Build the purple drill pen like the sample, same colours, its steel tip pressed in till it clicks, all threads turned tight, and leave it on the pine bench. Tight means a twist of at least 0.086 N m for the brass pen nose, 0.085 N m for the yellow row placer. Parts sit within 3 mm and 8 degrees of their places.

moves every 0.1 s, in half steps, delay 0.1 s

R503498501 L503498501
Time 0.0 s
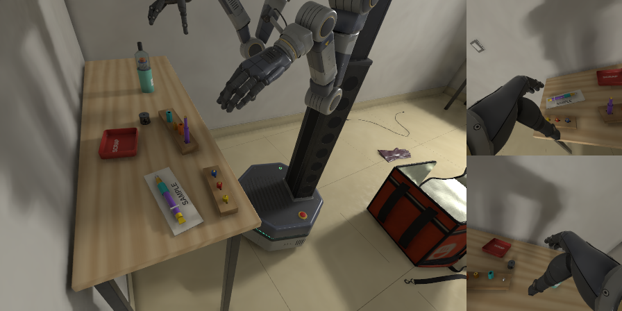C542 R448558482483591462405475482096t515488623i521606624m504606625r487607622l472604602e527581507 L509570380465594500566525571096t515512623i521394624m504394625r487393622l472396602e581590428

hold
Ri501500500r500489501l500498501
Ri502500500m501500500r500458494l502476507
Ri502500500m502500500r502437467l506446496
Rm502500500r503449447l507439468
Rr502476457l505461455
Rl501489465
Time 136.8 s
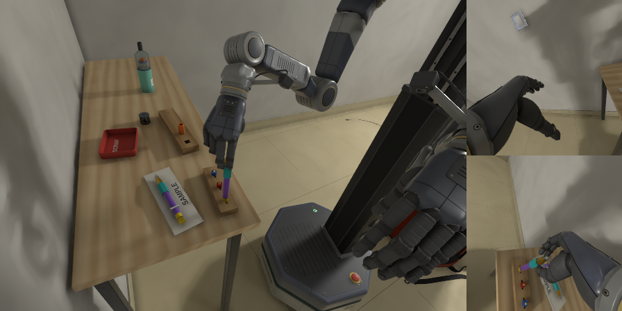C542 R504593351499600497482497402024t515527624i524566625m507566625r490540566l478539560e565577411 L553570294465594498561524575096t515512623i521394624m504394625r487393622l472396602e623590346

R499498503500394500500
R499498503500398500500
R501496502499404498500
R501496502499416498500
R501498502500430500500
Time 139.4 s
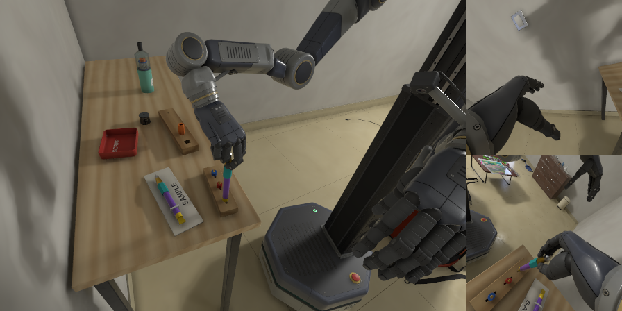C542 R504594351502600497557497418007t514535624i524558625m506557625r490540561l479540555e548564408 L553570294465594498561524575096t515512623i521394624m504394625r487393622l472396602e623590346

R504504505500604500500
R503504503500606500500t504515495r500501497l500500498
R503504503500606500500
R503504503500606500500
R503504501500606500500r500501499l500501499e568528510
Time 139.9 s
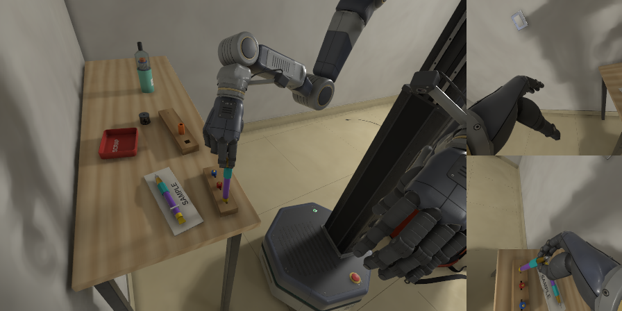C542 R504594351499600497463497407007t514535624i524558626m506557625r490541557l479540552e569580414 L553570294465594498561524575096t515512623i521394624m504394625r487393622l472396602e623590346

R503504501500606500500
R503504501500604500500
R502504499500604500500r500501499l500501499
R502504499501606502500
R502504499503606501500
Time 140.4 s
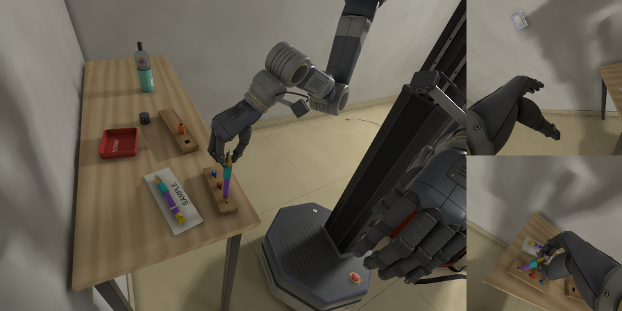C542 R504594351497600499402497480007t514535624i524558626m506557625r490542556l478541551e578580409 L553570294465594498561525575096t515512623i521394624m504394625r487393622l472396602e623589346

R502504499502606499500
R502504499500606500500
R503504501502606499500
R501504502502604499500
R501504502502600499500
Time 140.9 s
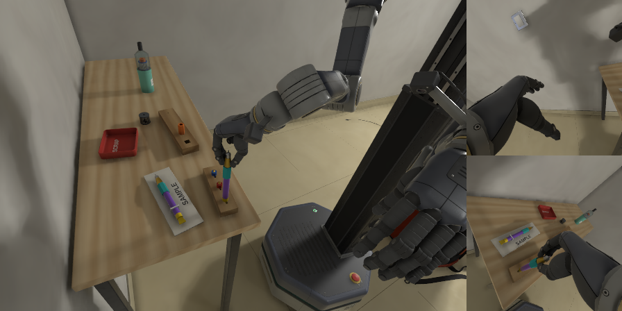C542 R504594351497600502429497570007t514535624i524558626m506557625r490542556l478542551e573564390 L553570294465594498561525575096t515512623i521394624m504394625r487393622l472396602e623589346

R501504502502586499500
R503502503500570500500
R504502505500546500500
R503502503499520498500
R503502503
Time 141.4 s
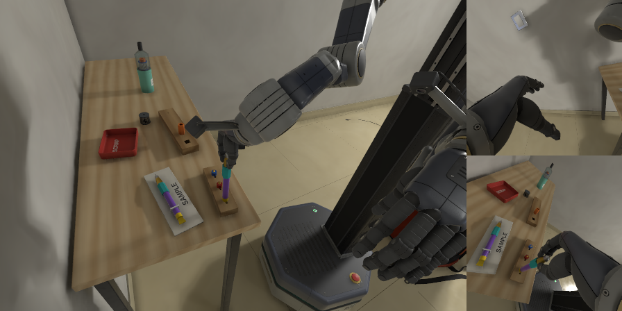C542 R504594351498600503475496597007t514535624i524558626m506557625r490542556l478542551e563546382 L553570294465594498561525575096t515512623i521394624m504394625r487393622l472396602e623589346

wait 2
Rt504514495m500494498r499501500
Rt502507498i499495498m500497499
R501500502t500499500i500501500m500501500r500499500
R503498501t500499500i500502500m500502500r501499500
R503496503500498500500t500498500i500503500m500503500
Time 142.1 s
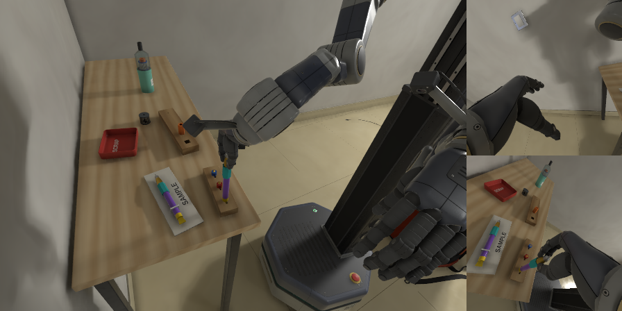C542 R504594351499600503476497597010t514534624i524559626m506558625r490542556l478542551e563546382 L553570294465594498561524575096t515512623i521394624m504394625r487393622l472396602e623590346

R503496503500488500500t500497500i500503500m500504500
R502494504500476500500t500494500i500506500m500507500r500499502l500499502
R503496503500470500500t501495500r500499506l501498505
R503496503500466500500l500499504e530536509
R502498504500444500500r499499503l501499506
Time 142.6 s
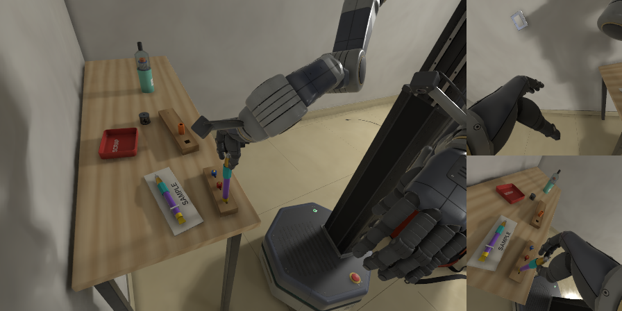C542 R504593351499600503461497592022t514528624i524566626m506565625r491541558l478540553e567552383 L553570294465594498561524575096t515512623i521394624m504394625r487393622l472396602e623590346

R501500502500418500500r499500502
R503500503500402500500r500500502l501499504
R502498506501396502500r500500502l500500502
R502498506501394502500r500500502
R502498504500394500500r500500502
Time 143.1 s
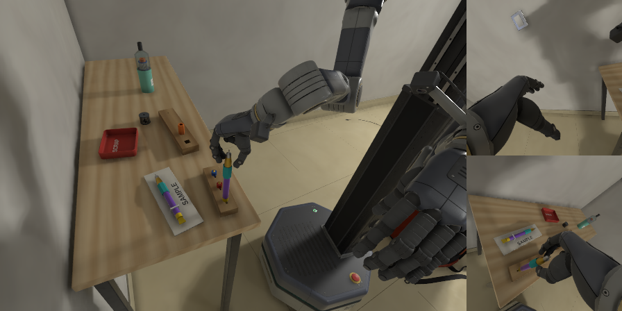C542 R504593351497600501408497540024t515527624i524567626m506566625r490541563l479539559e577571396 L553570294465594498561524575096t515512623i521394624m504394625r487393622l472396602e623589346

R502498504500396500500r500500502
R500498504500396500500
R500498504500394500500
R500498504498394501500
R499498503498394501500
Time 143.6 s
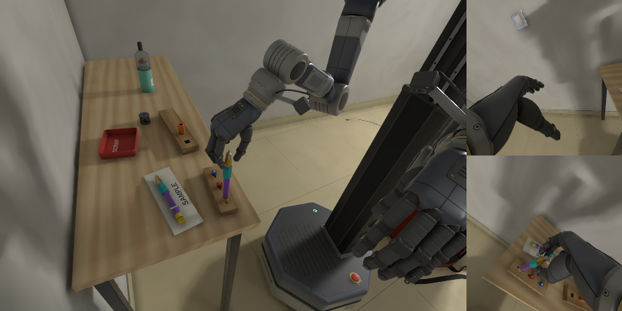C542 R504593351497600499417497444024t515527624i524567626m506566625r490540566l479539560e577581412 L553570294465594498561524575096t515512623i521394624m504394625r487393622l472396602e623589346

R499498503499394498500e443478490
R499498503499394498500
R498498501499394498500
R499498503500394500500
R499498503500394500500
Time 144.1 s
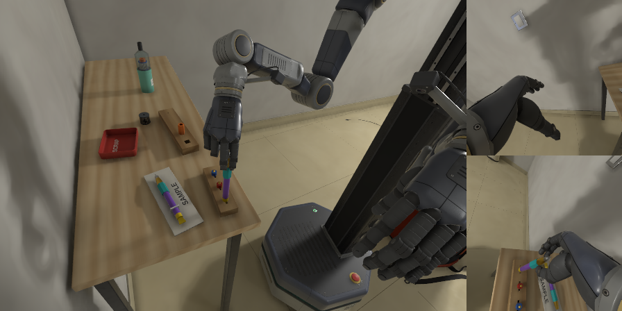C542 R504593351500600497512497401024t515527624i524567626m506566625r490540566l479539560e557572410 L553570294465594498561525575096t515512623i521394624m504394625r487393622l472396602e623590346

R499498503500398500500
R499496503500404500500
R501496502500416500500
R503498501500430500500
R503500503500452500500
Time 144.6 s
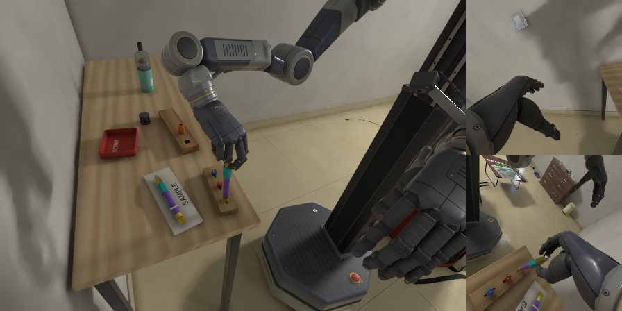C542 R503593351503600498584497447024t515527624i524567626m506566625r490540566l479539560e538549404 L553570294465594498561525575096t515512623i521394624m504394625r487393622l472396602e623590346

R503500503500478500500
hold
hold
hold
hold
R501500502t500504500i500494499m500496500
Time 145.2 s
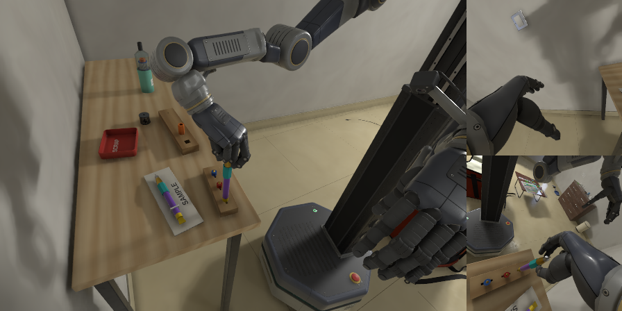C542 R504593351503600499592497460024t515527624i524567626m506566625r490540566l479539560e537545403 L553570294465594498561525575096t515512623i521394624m504394625r487393622l472396602e623590346

R500500500
Rt500504500i500494500m500496500
R503500501t500503500i500496500m500496500
Rt500503500i500496500m500496500
Rt500503500i500495500m500496500
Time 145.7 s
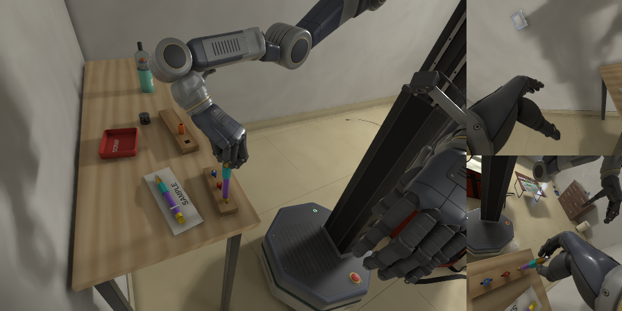C542 R503593351503600499592497460013t515532624i524560625m506560625r490540566l479539560e536544402 L553570294465594498561524575096t515512623i521394624m504394625r487393622l472396602e623590346

R502500504500506500500t500499500i499500500m500496500
R502502504500512500500t500501500i499499500m501500500
R503502503500516500500t501507498i499497499m500498499r500500499
R503502503500520500500t501513496i499494498m500497498r500500497l500500497
R504502505500520500500m499496498l501500497
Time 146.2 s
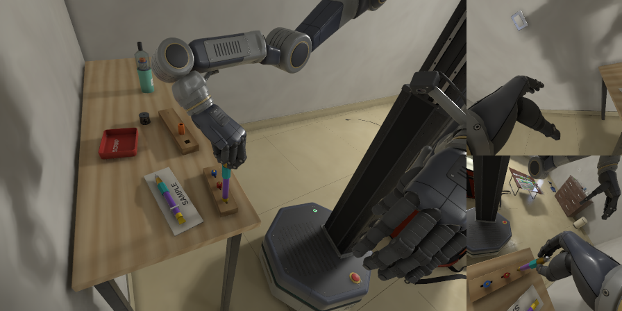C542 R503594351503600499587497452010t515532624i524558626m507558625r490540565l479539559e538550404 L553570294465594498561524575096t515512623i521394624m504394625r487393622l472396602e623590346

R502502504498524501500i499494498m499495498r500500497
R502502504498544501500t502512497i499493498m499494498r500500497l501501498
R503502503500564500500t503513497l501500498e548566514
R504502505500572500500t504514496i498493497m500493497r500500497l500500498
R504502505500572500500t504515495i498493497r500500497l500500498
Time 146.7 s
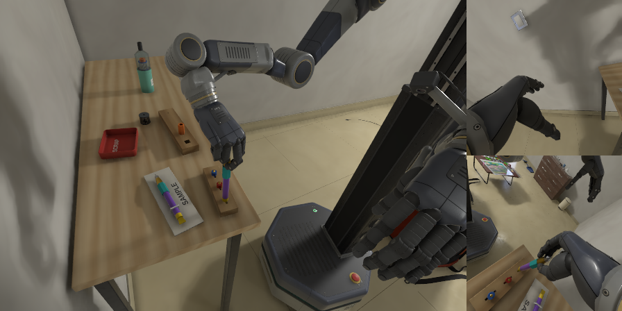C542 R504594351502600497561497421008t514534624i524557625m506558625r490540561l479540555e548564408 L553570294465594498561524575096t515512623i521394624m504394625r487393622l472396602e623589347

R503502503500562500500l500500498
R502502504500546500500r500501498l500501498
R501502502500526500500
hold
Rt503514496r499501499l500501499
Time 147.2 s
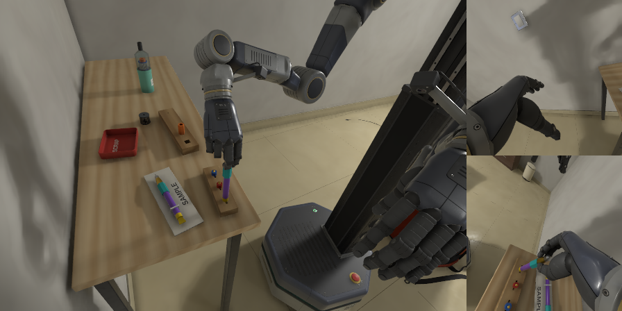C542 R504594351501600497523497403008t514535624i524558625m506558625r490541558l479540552e556572410 L553570294465594498561524575096t515512623i521394624m504394625r487393622l472396602e623589347

hold
Rt502510497i499494498m500495498r500501499
R503500501t501504499i500498499m500498499r501500500
R503498501t500499500i500501500m500501500l500499501
R503496501t500498500i500502500m500502500r500499501
R501496502500496500500t500497500i499503500m500503500
R501494502500480500500t500496500i500504500m500504500
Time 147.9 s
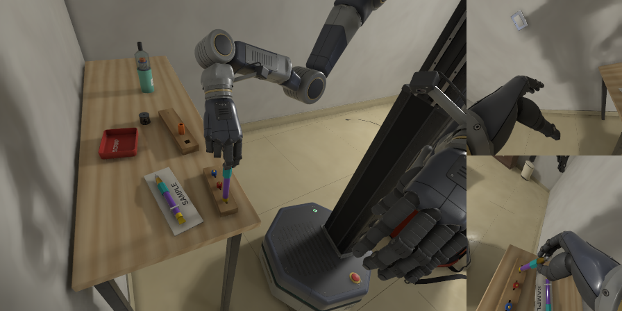C542 R504594351501600497523497403012t514532624i524560625m506560625r491541557l478541552e556572410 L553570294465594498561524575096t515512623i521394624m504394625r487393622l472396602e623589347

R501494502500464500500t501495500i500506500m500506500r500500502l500500502
R501496502500456500500t501497500i500505500r499501504
R501498502500456500500r500500504l501499505
R501498502498474501500
R501498502498492501500r500500502l501499504
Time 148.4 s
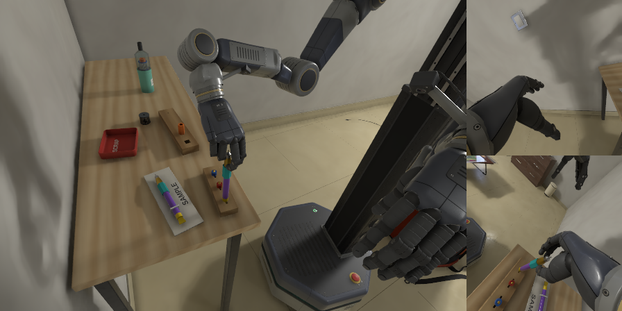C542 R504593351502600497554497416023t515528624i524566625m506566625r490541562l478540556e549565408 L553570294465594498561524575096t515512623i521394624m504394625r487393622l472396602e623589347

R503498503r500500502l500500502
hold
Rt500504500i500496500m500496500r500499503l500500501
R497500499m500495500
R495502498t500504500i500495500m500495500
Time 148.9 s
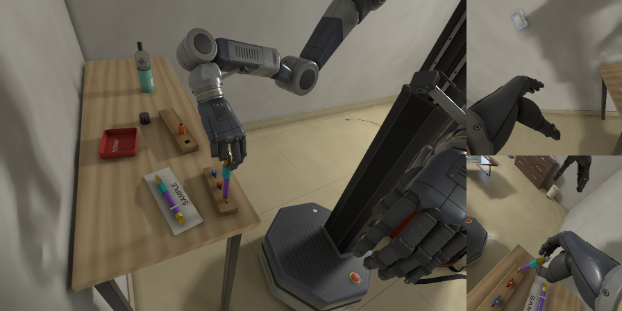C542 R503593351502600497555497416018t515530624i524563625m506563625r490540566l479539559e548564408 L553570294465594498561524575096t515512623i521394624m504394625r487393622l472396602e623589347

Rt500504500i500495500m500495500
R500500500500500500500i500495500m500495500
Rt500504500i500495500m500495500
Rt500501500i500499500m500499500
R502500504500506500500t501507498i499498499m500498499r500500499l500500499
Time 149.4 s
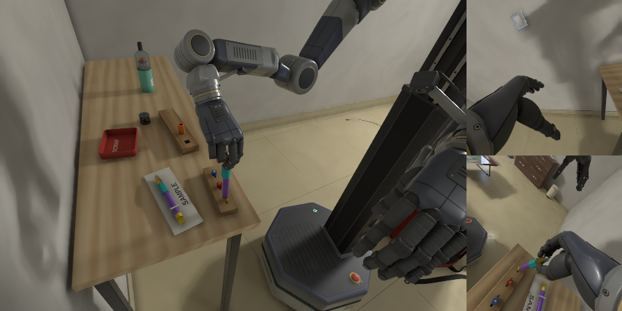C542 R503593351502600497555497416010t515532625i524558626m506558626r490540566l479539560e547564408 L553570294465594498561525575096t515512623i521394624m504394625r487393622l472396602e623589347

R502502504500512500500t501513496i498495498m500496497r500500497l501500497
R503502503500520500500t501516494i498493497m499493496
R505502502500528500500t502514495r500500497
R506502504500530500500t502515495i499491497m500492497r500500497l501500498
R504502505500530500500l500500498
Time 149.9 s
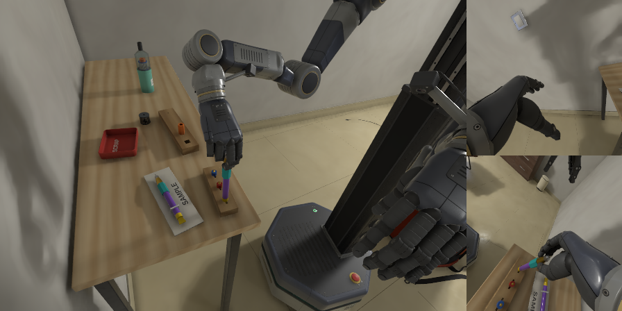C542 R503594351501600497539497408008t514535624i524559625m506558625r490540563l479539557e551567409 L553570294465594498561524575096t515512623i521394624m504394625r487393622l472396602e623589347

R503502503500532500500r500500497l500500498
R506504504500530500500m499493497r500500497l500500498e529520503
R503504503500520500500
Rt503514495r500501498l500501498
R502504504500502500500
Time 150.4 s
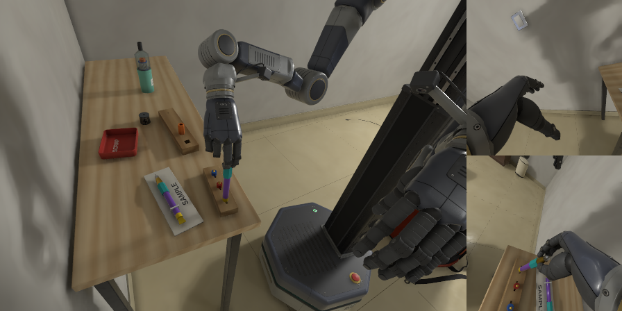C542 R504594351500600496516496401007t514535624i525558625m506557625r491540558l479540553e558573410 L553570294465594498561525575096t515512623i521394624m504394625r487393622l472396602e623589347

hold
Rr499501499l500501499
hold
R503504501502506499500t503517494i497490496m500492496r499501499l500501499
R503504501502536499500t504521492i497488495m500490495r500501499
R503504503500562500500t504522491i497487495
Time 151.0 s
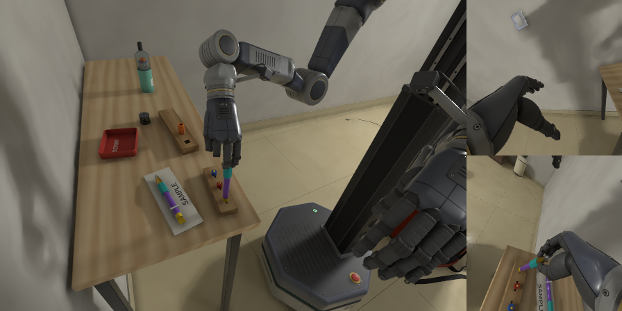C542 R504594351501600497510497401007t515535624i524558625m506557625r490541557l478541552e561575411 L553570294465594498561524575096t515512623i521394624m504394625r487393622l472396602e623589347

R503502503500552500500r500502499
R503502503500528500500
hold
R501504502500504500500
hold
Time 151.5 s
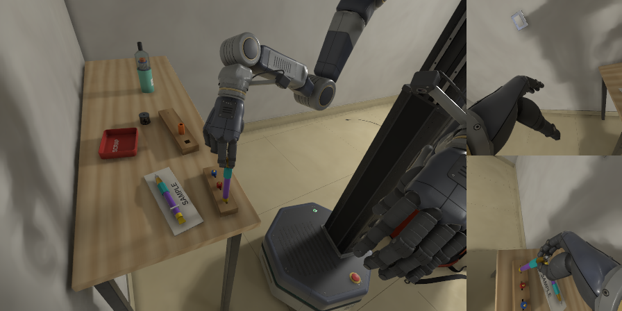C542 R504594351499600496478496402007t515536623i524558625m506557625r490543556l478542551e566578413 L553570294465594498561525575096t515512623i521394624m504394625r487393622l472396602e623589347

hold
R503504501502536499500
R503504501502566499500
R505504502501554502500
R503504501501528502500
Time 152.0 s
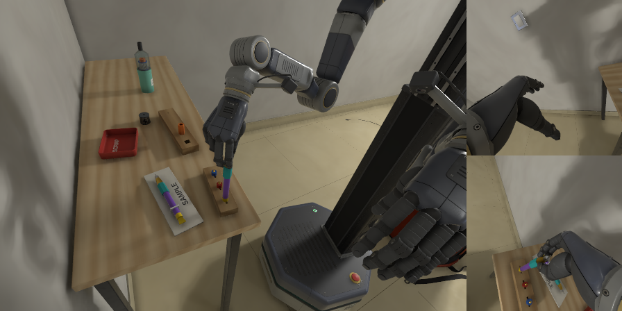C542 R504594351498600497450496414007t515536623i524558625m506557625r490543556l478542551e572581414 L553570294465594498561525575096t515512623i521394624m504394625r487393622l472396602e623589347

R501504502
R501504502500504500500
hold
hold
hold
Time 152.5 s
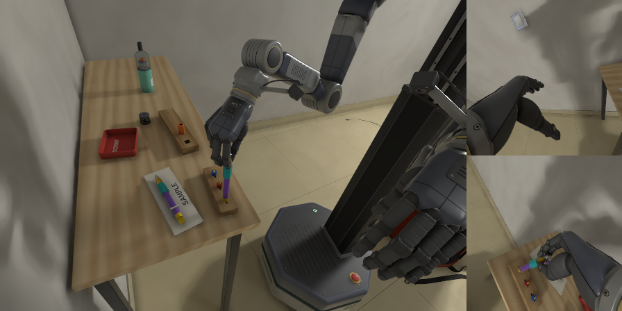C542 R504594351497600496443495418006t515536623i524558625m506557625r490543556l478542551e573581415 L553570294465594498561525575096t515512623i521394624m504394625r487393622l472396602e623589347

R503504501501536497500
R503504501501566497500t505521492i497486495
R504504500500554500500e524502490
R503504501501528502500
R501504502502512499500
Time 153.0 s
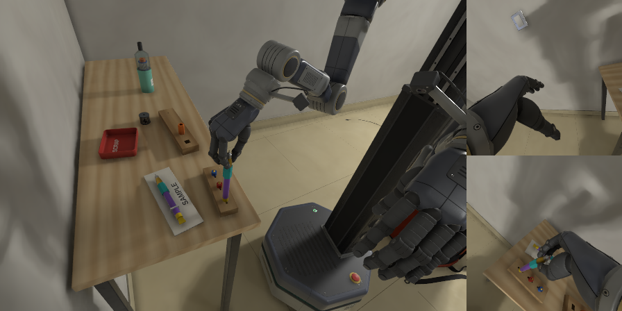C542 R504594351496600497418496444006t514535623i525557625m507557625r490543556l478542551e577582413 L554570294465594498561525575096t515512623i521394624m504394625r487393622l472396602e623589347

hold
Rt507522492
R503504503
hold
hold
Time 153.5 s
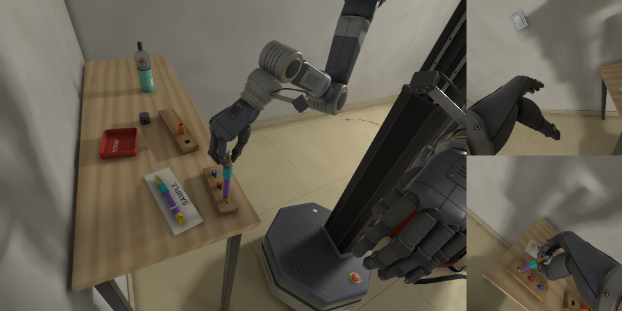C542 R504594351497600498416496445006t514535624i525557625m507557625r490543556l478542551e577582413 L553570294465594498561525575096t515512623i521394624m504394625r487393622l472396602e623589347

R501504502500520500500
R501504502500538500500
R503504501502530499500
R503504501502516499500t508522491
hold
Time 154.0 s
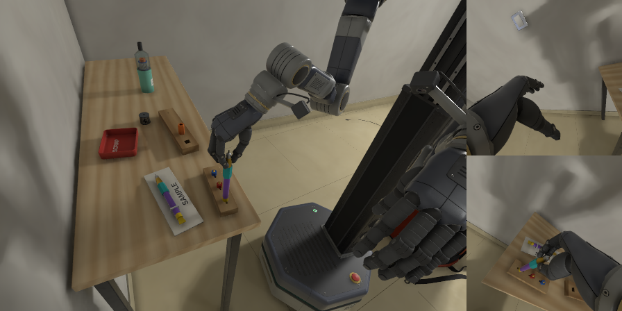C542 R504594351496600498408496462006t514535624i525557625m507557625r490543556l478542551e578581411 L553570294465594498561525575096t515512623i521394624m504394625r487393622l472396602e623589347

hold
hold
R503504501502520499500
R503504501500538500500
R503504501500530500500
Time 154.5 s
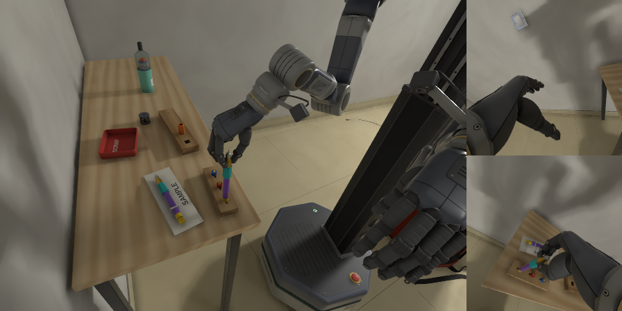C542 R504594351496600499404496473006t514536624i525557625m507557625r490543556l478542551e578581410 L553570294465594498561525575096t515512623i521394624m504394625r487393622l472396602e623589347

R503504501502516499500t509522491i496486494
hold
hold
hold
R503504503500516500500
